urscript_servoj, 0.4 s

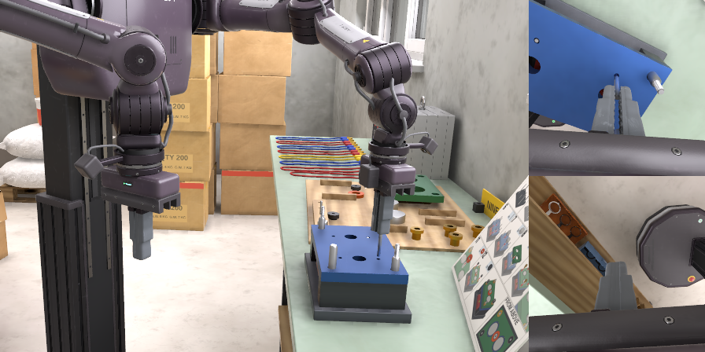R joints 104 71 -121 122 -72 -6 49, 369 -301 166, 0 0 -100, -100 0 0, 0. L joints 90 0 -116 44 -71 18 8, 611 56 152, 0 0 -100, 78 -63 0, 5. Torso joints 843. Base. Camera 919 -878 491, -50 83 -26, 85 52 3
servoj([1.8144, 1.2385, -2.1188, 2.1341, -1.2536, -0.1046, 0.8530]) # right
rq_move(255) # right
servoj([1.5726, -0.0019, -2.0247, 0.7686, -1.2441, 0.3186, 0.1433]) # left
rq_move(244) # left
set_torso([0.843])
set_base([0.000, 0.000, 0.0000])

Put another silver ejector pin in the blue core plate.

rq_move(254) # right
servoj([1.5502, -0.0103, -2.0329, 0.7487, -1.2277, 0.3141, 0.1386]) # left
rq_move(254) # left
set_base([0.000, 0.000, -0.0001])
